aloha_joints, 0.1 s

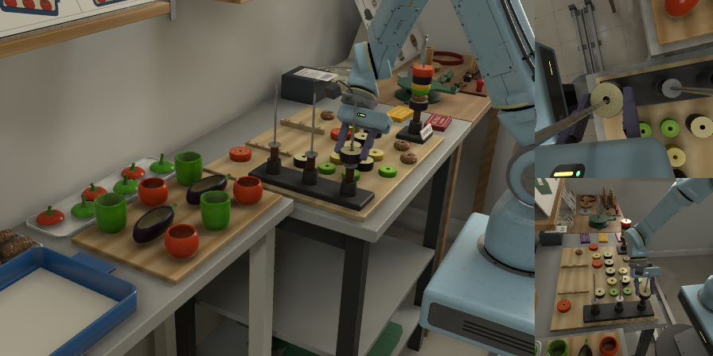R joints -5 25 -27 127 35 73 9, 435 5 124, 2 62 -79, 100 -3 0, 44. Torso joints 465. Camera -20 1098 636, 45 -78 -45, -86 -51 2
[-0.084, 0.435, -0.468, 2.218, 0.616, 1.268, 0.157, 0.61, 0.465]

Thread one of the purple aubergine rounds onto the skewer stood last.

[-0.080, 0.452, -0.463, 2.224, 0.636, 1.253, 0.138, 0.54, 0.466]
